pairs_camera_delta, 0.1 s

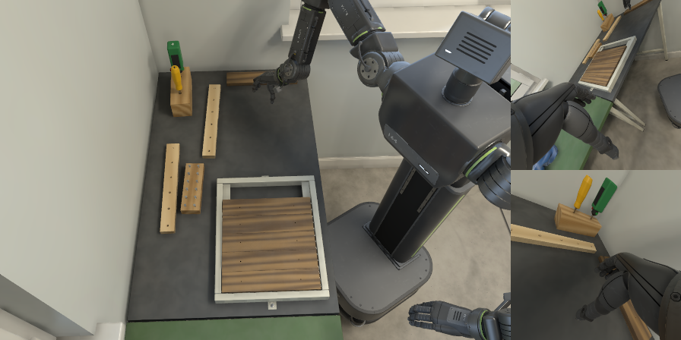R 30 -271 1511, -12 58 80, -74 -59 31, 70, tips 13 -2 105, 17 81 106, 3 81 105, -11 82 102, -23 79 90. L 405 339 941, 0 54 84, 88 40 -26, 81, tips 13 10 103, 18 -89 104, 3 -90 105, -11 -90 102, -24 -88 86. Base. Camera 1993, 0 -54 -84

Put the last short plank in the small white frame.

R: position x=+0 y=-51 z=+34 rotation rx=-0.4 ry=+11.9 rz=+15.5 grip=-1 thumb thumb_x=-1 thumb_y=+0 thumb_z=+0 middle middle_x=+0 middle_y=+1 middle_z=+0 ring ring_x=+0 ring_y=+0 ring_z=+0 little little_x=-1 little_y=+2 little_z=-1 | L: position x=+0 y=+0 z=+0 rotation rx=+0.0 ry=+0.0 rz=+0.0 | base forward=+0 left=+0 turn_left=+0.0
